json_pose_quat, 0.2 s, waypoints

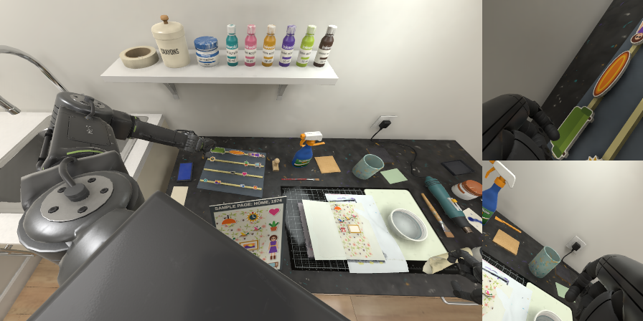R 378 -378 234, 28 9 -96, 91 28 30, 22, tips 14 15 90, 14 63 92, 6 37 62, -8 34 55, -18 33 50. L 457 426 63, 0 0 -100, -99 -12 0, 25, tips 13 -14 91, 13 -65 92, 5 -37 62, -8 -34 55, -18 -33 50. Base. Head 31 54. Camera 114 38 697, 50 30 -81, 52 -85 0
{"right": {"position": [0.378, -0.378, 0.234], "rotation": [0.089, 0.588, 0.795, 0.121], "gripper": 0.022, "thumb": [0.014, 0.015, 0.090], "index": [0.014, 0.063, 0.092], "middle": [0.006, 0.037, 0.062], "ring": [-0.008, 0.034, 0.055], "little": [-0.018, 0.033, 0.050]}, "left": {"position": [0.457, 0.426, 0.063], "rotation": [0.000, -0.749, 0.663, 0.001], "gripper": 0.025, "thumb": [0.013, -0.014, 0.091], "index": [0.013, -0.065, 0.092], "middle": [0.005, -0.037, 0.062], "ring": [-0.008, -0.034, 0.055], "little": [-0.018, -0.033, 0.050]}, "base": [0.000, 0.000, 0.000], "head": [0.549, 0.950]}

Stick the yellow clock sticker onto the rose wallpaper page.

{"right": {"gripper": 0.023}, "left": {"position": [0.457, 0.426, 0.046], "rotation": [0.000, -0.750, 0.661, 0.001], "thumb": [0.013, -0.013, 0.091], "index": [0.014, -0.065, 0.092], "middle": [0.005, -0.037, 0.063], "ring": [-0.008, -0.034, 0.054], "little": [-0.018, -0.033, 0.049]}, "head": [0.548, 0.949]}
